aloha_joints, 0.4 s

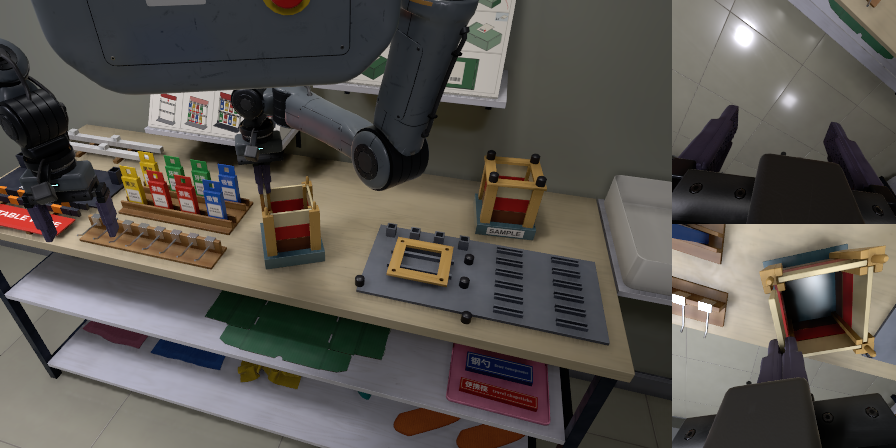R joints 3 -5 -29 88 -41 -95 66, 358 13 979, 0 0 -100, 7 -100 0, 5. L joints 47 82 -104 139 -49 -43 130, 150 320 1050, 0 0 -100, 0 -100 0, 94. Torso joints 687. Base. Camera -544 -45 1555, 79 -9 -61, -12 -99 -1
[0.821, 1.440, -1.813, 2.421, -0.849, -0.753, 2.269, 1.00, 0.052, -0.090, -0.507, 1.540, -0.723, -1.652, 1.160, 0.05, 0.687, 0.000, 0.000, 0.000]

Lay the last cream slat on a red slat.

[0.821, 1.440, -1.813, 2.421, -0.849, -0.753, 2.269, 1.00, 0.077, -0.061, -0.544, 1.488, -0.702, -1.590, 1.176, 0.00, 0.687, 0.000, 0.000, 0.000]
